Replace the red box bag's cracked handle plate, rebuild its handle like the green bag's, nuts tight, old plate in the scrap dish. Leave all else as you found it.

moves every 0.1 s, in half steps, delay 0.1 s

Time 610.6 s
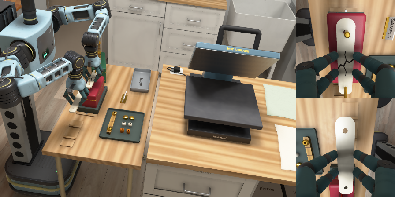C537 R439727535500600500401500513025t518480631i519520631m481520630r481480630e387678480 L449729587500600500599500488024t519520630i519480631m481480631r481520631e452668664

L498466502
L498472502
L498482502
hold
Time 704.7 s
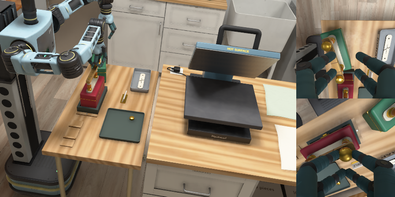C537 R454716600500600500554500584018t518483631i519517631m481506626r481494626e436673527 L459704663500600500599500487035t518526631i519475631m481475631r481525631e418673723

hold
R492502495500536500500
R489502491500574500500
R483502488500608500500
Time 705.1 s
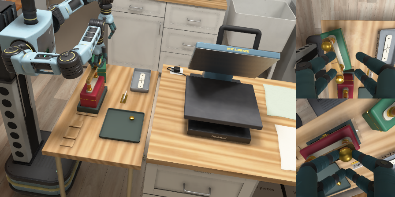C537 R454717600500600500558500581018t518483631i519517631m481506626r481494626e436673526 L459704663500600500599500487035t518526631i519475631m481475631r481525631e418673723

R481500488500626500500
R479500492498634500500e493478491
R476500496498638500500e493476493
R476500500500638500500t500514495i500476490m500491496r500509496e494476499
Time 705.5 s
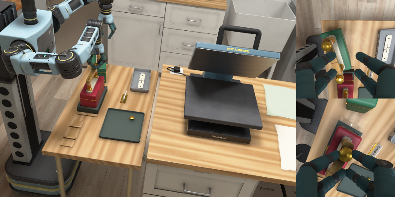C537 R452717598500600500597500525018t518483631i519517631m481506626r481494626e434671524 L459704662500600500599500487035t518526631i519475631m481475631r481525631e418673723

R478502504500638500500e494478499
R479502508500638500500
R481500512500638500500
R485500515500638500500
